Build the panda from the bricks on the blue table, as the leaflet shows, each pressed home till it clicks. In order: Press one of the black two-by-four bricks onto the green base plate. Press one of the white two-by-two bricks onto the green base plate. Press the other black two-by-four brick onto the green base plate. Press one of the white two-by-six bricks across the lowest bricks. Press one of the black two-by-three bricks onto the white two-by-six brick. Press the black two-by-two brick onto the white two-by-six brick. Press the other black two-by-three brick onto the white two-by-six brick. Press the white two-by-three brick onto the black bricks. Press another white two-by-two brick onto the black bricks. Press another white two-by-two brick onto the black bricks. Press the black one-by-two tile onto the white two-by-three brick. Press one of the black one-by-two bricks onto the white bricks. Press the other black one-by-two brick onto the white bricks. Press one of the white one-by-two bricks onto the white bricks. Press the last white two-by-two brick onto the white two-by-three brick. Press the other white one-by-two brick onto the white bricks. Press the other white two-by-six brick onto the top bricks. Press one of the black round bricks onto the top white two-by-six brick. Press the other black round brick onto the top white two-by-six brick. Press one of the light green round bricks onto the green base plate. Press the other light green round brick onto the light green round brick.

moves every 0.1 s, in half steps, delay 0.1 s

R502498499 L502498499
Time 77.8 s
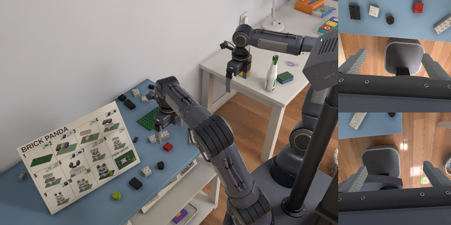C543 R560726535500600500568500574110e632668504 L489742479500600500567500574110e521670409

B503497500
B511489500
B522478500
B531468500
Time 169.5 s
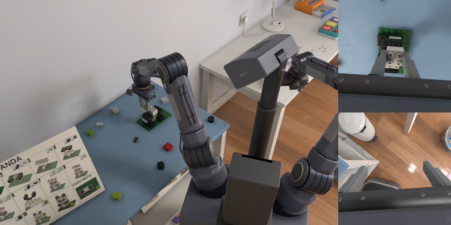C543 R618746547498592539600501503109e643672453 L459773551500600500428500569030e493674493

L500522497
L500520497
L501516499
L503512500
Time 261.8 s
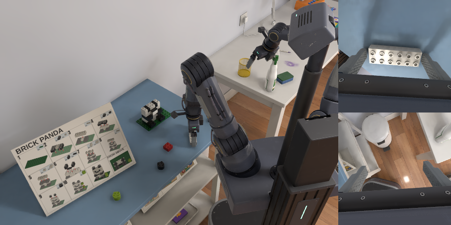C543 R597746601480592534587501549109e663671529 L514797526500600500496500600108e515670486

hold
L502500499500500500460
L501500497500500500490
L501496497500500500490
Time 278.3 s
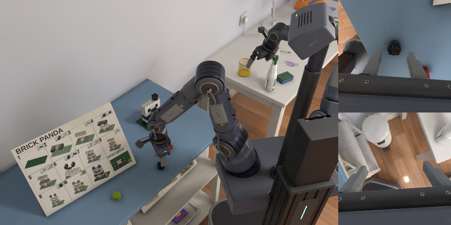C543 R597746601480592534587501549109e663671529 L478787483500600500458500591050e524667468

hold
hold
L500510500
L499524498500502500500
L501532497
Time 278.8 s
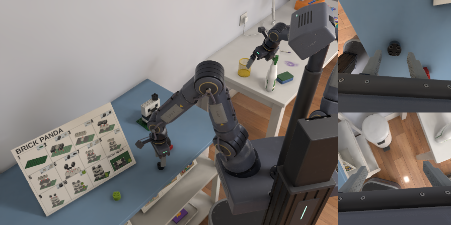C543 R597746601480592534587501549109e663671529 L477789483500600500458500591050e523667469

L501532497
L501528497
L501524497
hold
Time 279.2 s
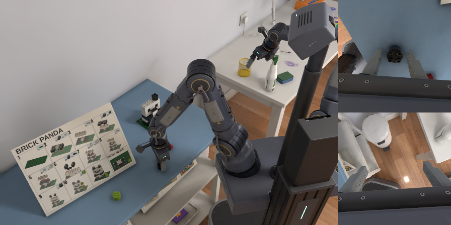C543 R597746601480592534587501549109e663671529 L477795483500600500459500591050e517669474

L501502497500500500460
L501498497500500500460
L502500499500500500460
hold
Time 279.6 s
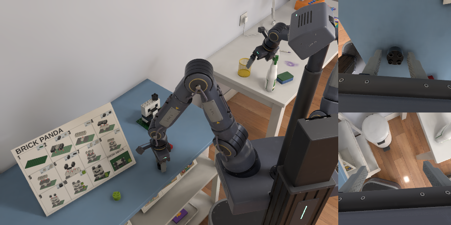C543 R597746601480592534587501549109e663671529 L477796483500600500459500591036e515670475

L502498499500500500465
hold
L499496498
L500484500501502502500
L501466502501508502500
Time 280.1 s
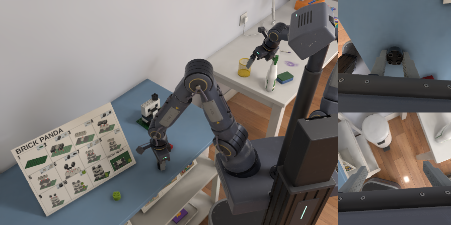C543 R597746601480592534587501549109e663671529 L477796483500600500459500591030e515669475

L503444516500518500500
L504428534500530500500
L507426563500542500500
L508434587500550500500
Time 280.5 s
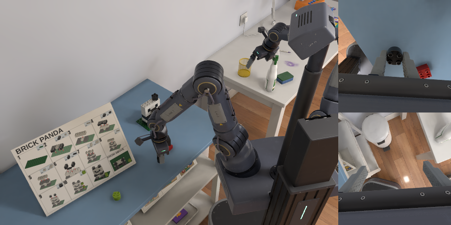C543 R597746601480592534587501549109e663671529 L478786487499600500471500596030e524667468

L506446607499554498500
L503458610499550498500
L495462617502548499500
L484462616502546499500
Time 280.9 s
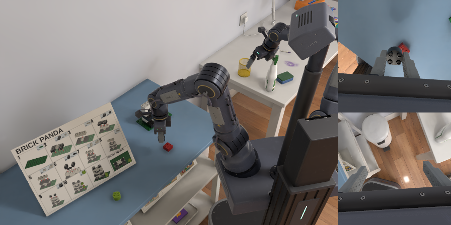C543 R597746601480592534587501549109e663671529 L478773510500600499511501599030e522667468

L469464610502546499500
L456464606500548500500
L446464601502548499500
L442466596502548499500e454528567
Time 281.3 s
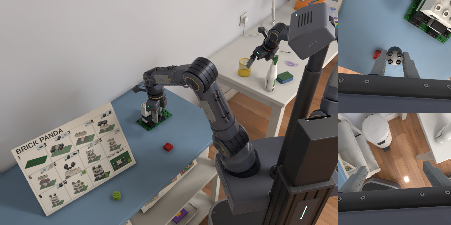C543 R597746601480592534587501549109e663671529 L472767531500600499540501592030e516669478

L446474582501544502500
L456484562501536502500
L469494543503526501500
L483502526502512499500
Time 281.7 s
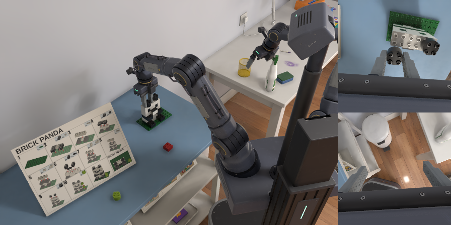C543 R597746601480592534587501549109e663671529 L461761548500600499566500575030e507675491

L493504511500504500500
hold
L501500497501500502500
hold
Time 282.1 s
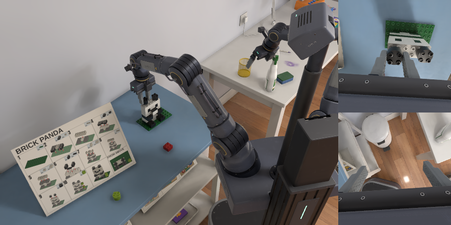C543 R597746601480592534587501549109e663671529 L459762552500600500571500571030e505677494

hold
hold
L502506499
L502514499
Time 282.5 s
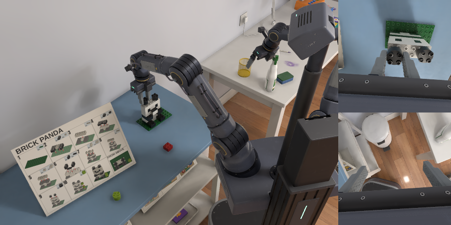C543 R597746601480592534587501549109e663671529 L459762552500600500571500571030e505677494

L504514499
L502506499
L499500498500502500500
hold
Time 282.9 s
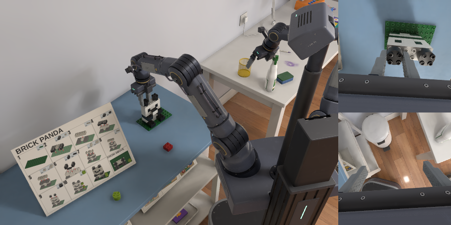C543 R597746601480592534587501549109e663671529 L459765552500600500571500571030e505677495

L501500496
L503500497
hold
L504502499
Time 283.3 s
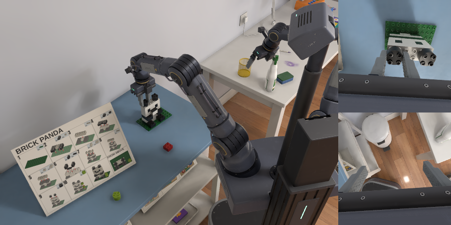C543 R597746601480592534587501549109e663671529 L459765552500600500571500570030e504677495

L504510501
L504520501
L504520499
hold
hold
